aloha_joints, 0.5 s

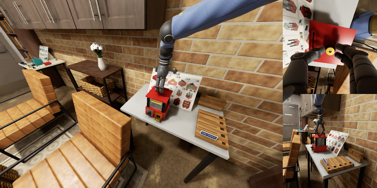R joints 136 21 -132 109 -56 35 11, 703 -112 210, -2 2 -100, -95 31 3, 31, tips 0 -27 177, 15 25 178, -15 27 178. Torso joints 601. Base. Head 4 37. Camera 129 -22 587, 80 7 -60, 7 -100 -2
[2.380, 0.374, -2.298, 1.911, -0.970, 0.605, 0.187, 0.20, 0.000, -0.027, 0.177, 0.015, 0.025, 0.178, -0.015, 0.027, 0.178, 0.601, 0.000, 0.000, 0.000, 0.071, 0.648]

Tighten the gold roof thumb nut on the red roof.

[2.440, 0.293, -2.409, 1.902, -0.855, 0.661, -0.752, 0.20, 0.000, -0.028, 0.177, 0.015, 0.025, 0.178, -0.015, 0.026, 0.178, 0.602, 0.000, 0.000, 0.000, 0.070, 0.648]
